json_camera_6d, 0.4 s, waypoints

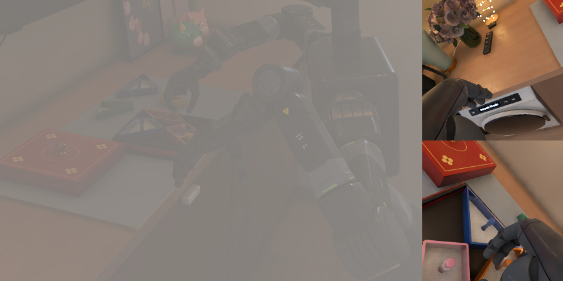R -84 -91 1950, -7 90 44, -100 -8 -1, 26, tips 15 26 124, 24 68 125, 6 68 125, -10 40 62, -21 39 57. L 2 69 1266, -4 91 42, 100 6 -4, 96, tips 15 12 123, 21 -106 124, 4 -106 125, -13 -107 122, -28 -104 102. Base. Camera 837, 4 -91 -42
{"right": {"position": [-0.084, -0.091, 1.950], "rotation": [-0.022, 0.435, -0.900, -0.997, -0.076, -0.012], "gripper": 0.026, "thumb": [0.015, 0.026, 0.124], "index": [0.024, 0.068, 0.125], "middle": [0.006, 0.068, 0.125], "ring": [-0.010, 0.040, 0.062], "little": [-0.021, 0.039, 0.057]}, "left": {"position": [0.002, 0.069, 1.266], "rotation": [0.061, -0.419, 0.906, 0.997, 0.060, -0.040], "gripper": 0.096, "thumb": [0.015, 0.012, 0.123], "index": [0.021, -0.106, 0.124], "middle": [0.004, -0.106, 0.125], "ring": [-0.013, -0.107, 0.122], "little": [-0.028, -0.104, 0.102]}, "base": [0.000, 0.000, 0.000]}

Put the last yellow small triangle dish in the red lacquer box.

{"right": {"position": [-0.109, -0.155, 2.083], "rotation": [-0.263, 0.400, -0.878, -0.963, -0.160, 0.215], "gripper": 0.027, "thumb": [0.015, 0.026, 0.124], "index": [0.024, 0.068, 0.125], "middle": [0.006, 0.068, 0.125], "ring": [-0.010, 0.040, 0.066], "little": [-0.021, 0.039, 0.060]}, "left": {"position": [0.003, 0.068, 1.266], "rotation": [0.061, -0.418, 0.906, 0.997, 0.060, -0.040], "gripper": 0.096, "thumb": [0.015, 0.012, 0.123], "index": [0.021, -0.106, 0.124], "middle": [0.004, -0.106, 0.125], "ring": [-0.013, -0.107, 0.122], "little": [-0.028, -0.104, 0.102]}, "base": [0.000, 0.000, 0.000]}
